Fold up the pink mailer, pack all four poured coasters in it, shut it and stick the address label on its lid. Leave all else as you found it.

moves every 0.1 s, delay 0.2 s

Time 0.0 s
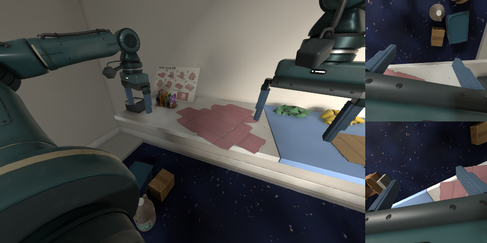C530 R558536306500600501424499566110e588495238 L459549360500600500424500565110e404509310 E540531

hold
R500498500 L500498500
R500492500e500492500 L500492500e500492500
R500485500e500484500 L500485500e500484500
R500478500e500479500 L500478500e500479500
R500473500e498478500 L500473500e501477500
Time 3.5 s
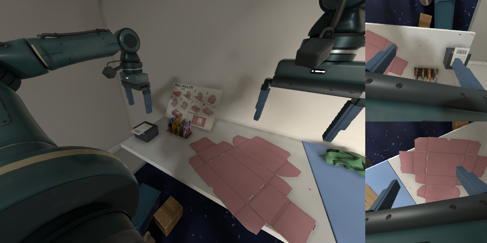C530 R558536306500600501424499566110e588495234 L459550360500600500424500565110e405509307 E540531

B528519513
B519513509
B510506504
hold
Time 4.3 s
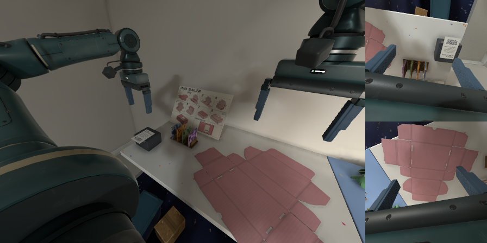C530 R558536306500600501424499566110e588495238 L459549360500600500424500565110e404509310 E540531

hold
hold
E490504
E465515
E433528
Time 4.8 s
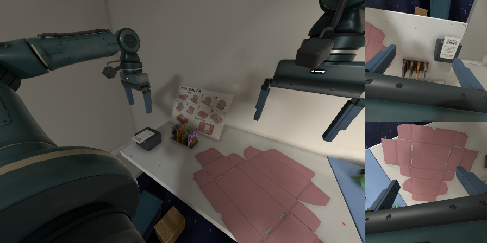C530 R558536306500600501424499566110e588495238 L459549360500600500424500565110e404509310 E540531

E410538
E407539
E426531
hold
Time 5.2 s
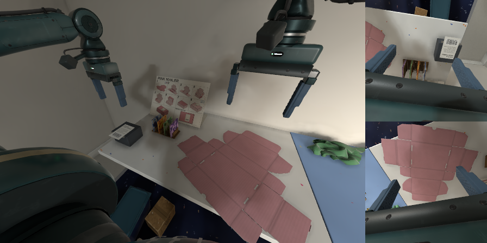C536 R540534317500600501412499548110e584493257 L431547349500600500412500547110e389507288 E528536

hold
hold
hold
hold
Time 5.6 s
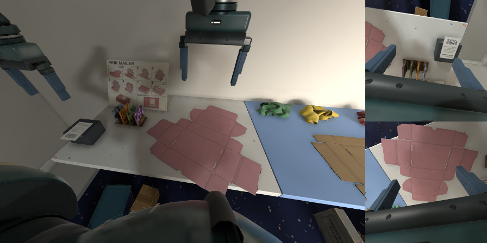C542 R517532325499600501403499524110e574490278 L403545329500600500403500524110e378505259 E513542

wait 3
R501500500500501501500
R503501501500503502500
R506502501499506504500
R509502501498509506500e515501496
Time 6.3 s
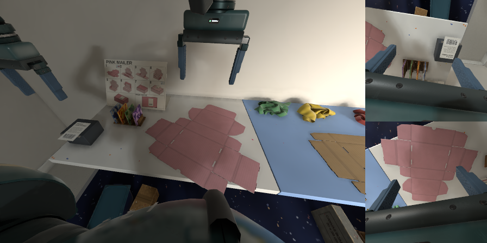C542 R516532325498600501403498525110e574490279 L402545328500600500403500523110e377505258 E513542

R511502502498511508500e519501494
R513503502498513510500e523502492
R515504502497516512500e527504491
R518504501496519513500e530506489
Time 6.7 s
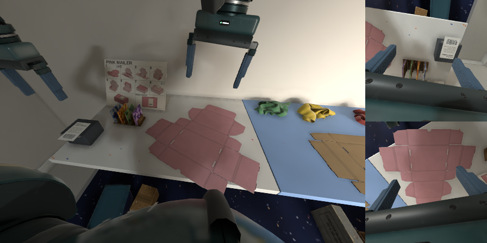C542 R520533326489599499408490538110e580491277 L402545328500600500403500523110e377505258 E513542

R519505501494521515500e533508487
R520505500493524517500e536510484
R521504500491526518500e537511481
R523504499489528520500e538514478
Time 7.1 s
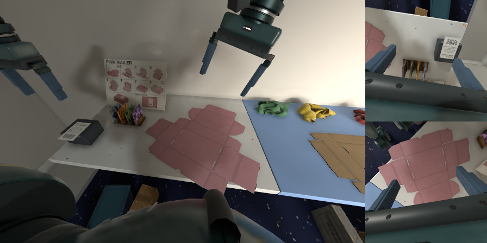C542 R528535326468595499427476563110e592493273 L402545328500600500403500523110e377505258 E513542

R524504498488530522500e539517474
R525504497486531523500e539520470
R525503497484532524500e537522468
R525503498482533526500e535525465
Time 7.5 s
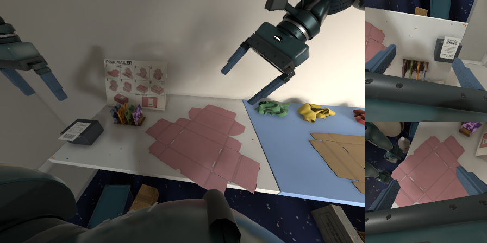C542 R537537326441580504469472591110e609499263 L402545328500600500403500523110e377505258 E513542

R527503498480533528500e532527462
R529503497478533530500e529530459
R530503496476533532500e526532456
R531504496475532533500e521533456
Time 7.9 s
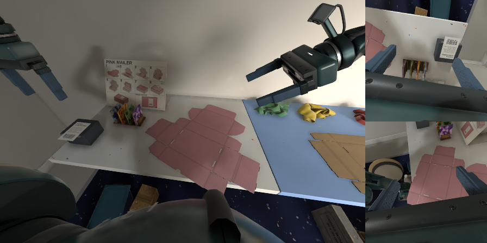C542 R549538325419555520523498597110e624510248 L402545328500600500403500523110e377505258 E513542

R532505496475530534500e516533456
R533507495475528535500
R533509494475527536500
R533512493475526536500
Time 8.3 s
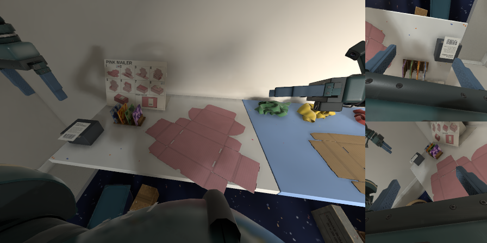C542 R562540323414524546551550570110e633524229 L402545328500600500403500523110e377505258 E513542

R531513492475524536500
R529515490477521536500
R527517489478519536500e491529461
R524518488480518535500e488530466
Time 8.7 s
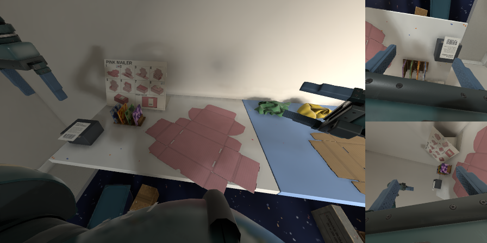C542 R576545319430502571529592526110e634538210 L402545328500600500403500523110e377505258 E513542

R520518488482516533500e487527467
R517519488484514531500e486523471
R514518488485512528500e485521475
R510517489487510526500
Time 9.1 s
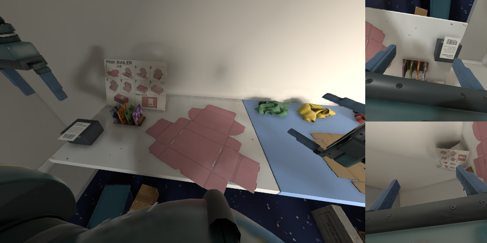C542 R586553314452494587481598497110e629551195 L402545328500600500403500523110e377505258 E513542

R507515490489508523500
R505513491491507519500
R504511492493506515500
R503508494495504512500
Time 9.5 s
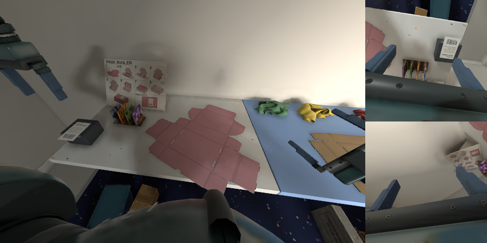C542 R590560309467495594445583485110e623559185 L402545328500600500403500523110e377505258 E513542

R501505496496503509500
R500503498
hold
R500500500500500500500
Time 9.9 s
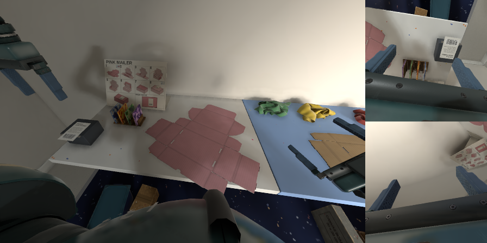C542 R591563307474497596432571484110e619563181 L402545328500600500403500523110e377505258 E513542

hold
R500500500
hold
R502501501498500501500
R506504504495502504500
R511507509490504508500
